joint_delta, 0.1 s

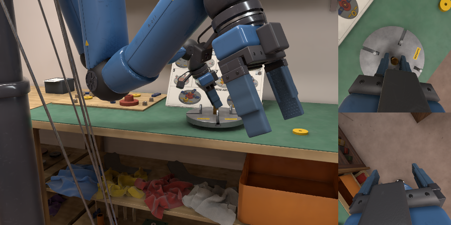R joints 72 -4 135 0 -104 0, 197 -576 224, 14 -43 -89, -95 -31 0, 94. L joints -21 9 91 0 -72 0, 566 31 76, 44 -17 -88, -36 -93 0, 32. Torso joints 801. Base. Camera -117 -852 337, 46 85 -26, 88 -48 -1

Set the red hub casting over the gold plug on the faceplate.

L501501530500468499525 B500500500
